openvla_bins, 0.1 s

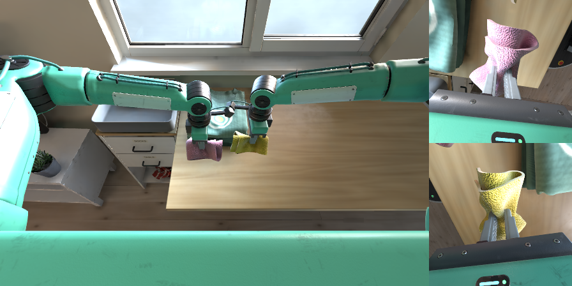R 139 -18 670, 1 58 81, 0 -81 58, 14. L -46 2 656, -1 58 82, 0 82 -58, 13. Base. Head 0 54. Camera 1452, 0 -58 -81

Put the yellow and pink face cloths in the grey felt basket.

119 126 127 128 128 128 18 122 124 129 128 128 128 17 128 128 128 128 128
